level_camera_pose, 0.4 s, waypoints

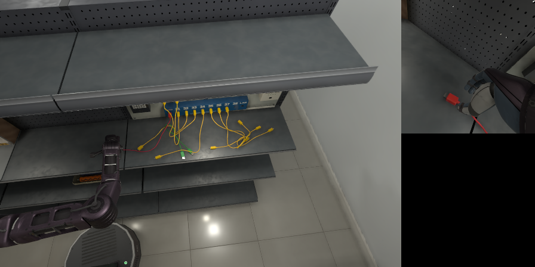R -457 898 442, -27 96 0, -28 -7 96, 29, tips 13 18 104, 17 60 105, 4 61 105, -11 61 102, -23 63 91. Base. Camera 2001, -1 87 50, 100 1 0
R386724361473596500472493596029t500500500i500500500m500500500r500500500l500500500 B500500500

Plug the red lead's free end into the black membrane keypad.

R381735360473596499470493595030i500499500
